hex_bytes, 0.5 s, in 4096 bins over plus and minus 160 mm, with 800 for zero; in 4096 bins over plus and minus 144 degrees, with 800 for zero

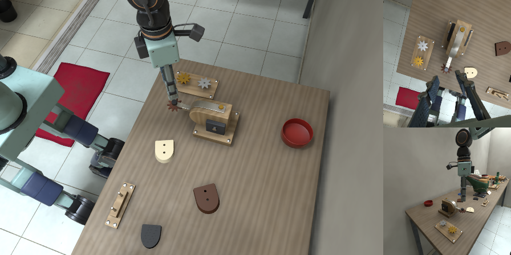R -93 580 438, 1 100 -1, 28 -1 -96, 48. Base. Camera 746, -5 88 47, 100 6 0

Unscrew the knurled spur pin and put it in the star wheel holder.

7FA7FD95B800800800A67800800800
